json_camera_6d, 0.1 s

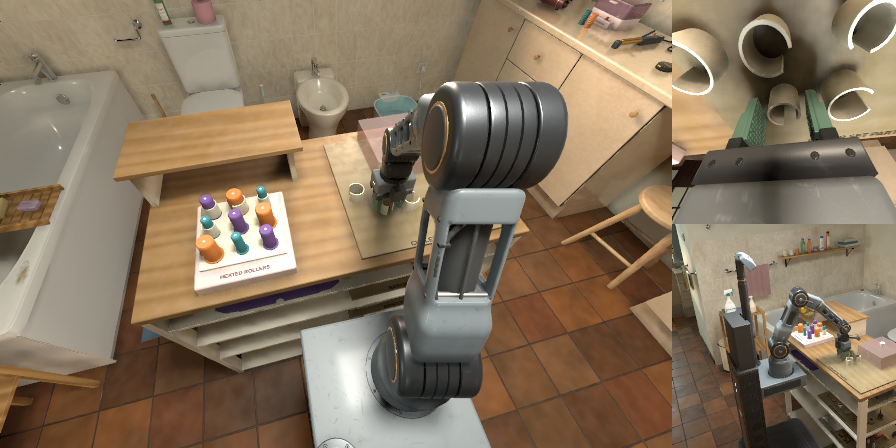R 138 -59 744, 0 58 82, 97 -19 14, 49. Base. Camera 620, 0 -57 -82
{"arm": {"position": [0.138, -0.059, 0.744], "rotation": [-0.231, -0.795, 0.561, 0.973, -0.187, 0.137], "gripper": 0.049}, "base": [0.000, 0.000, 0.000]}

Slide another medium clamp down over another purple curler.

{"arm": {"position": [0.138, -0.054, 0.749], "rotation": [-0.231, -0.795, 0.560, 0.973, -0.187, 0.136], "gripper": 0.049}, "base": [0.000, 0.000, 0.000]}
